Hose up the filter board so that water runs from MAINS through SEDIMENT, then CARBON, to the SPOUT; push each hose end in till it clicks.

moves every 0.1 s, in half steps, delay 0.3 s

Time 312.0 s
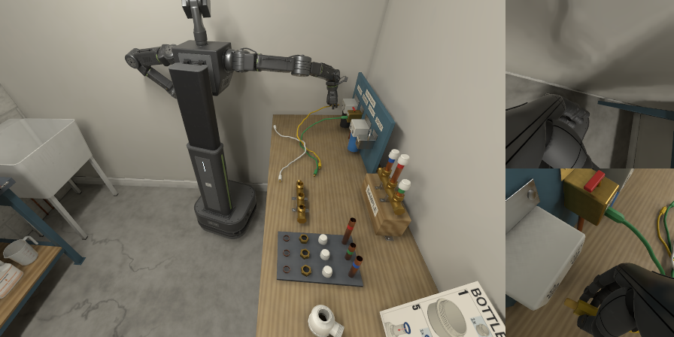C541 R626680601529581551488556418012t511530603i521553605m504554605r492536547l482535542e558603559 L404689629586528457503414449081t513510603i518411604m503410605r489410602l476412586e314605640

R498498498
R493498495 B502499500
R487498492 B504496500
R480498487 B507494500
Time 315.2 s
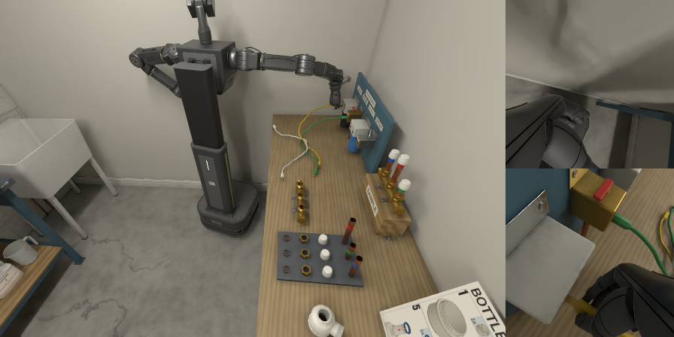C541 R630680600530581551488556418012t514529604i517554605m503553604r492536547l482535542e563602557 L410689632586528457503414449081t513510603i518411604m503410605r489410602l476412586e320605643

hold
hold
hold
hold
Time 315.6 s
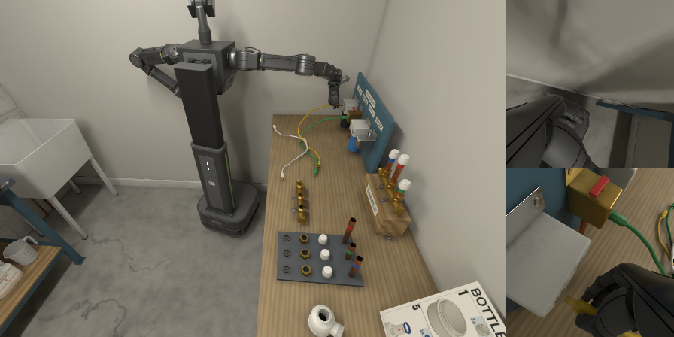C541 R628680601530581551488556418012t513529604i519554605m503553605r492536547l482535542e563602557 L410689631586528457503414449081t513510603i518411604m503410605r489410602l476412586e320605643

R497498496
R501498496
R505498495
R510498497
R510498499
R508498499
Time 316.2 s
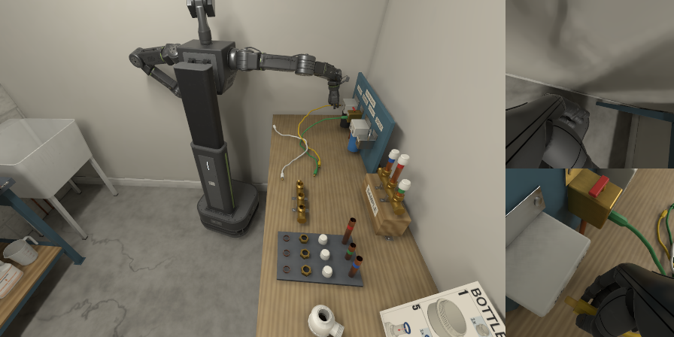C541 R629680600530581551488556418012t513529604i519554605m503553605r492536547l482535542e563602557 L410689631586528457503414449081t513510603i518411604m503410605r489410602l476412586e320605643

hold
hold
hold
hold
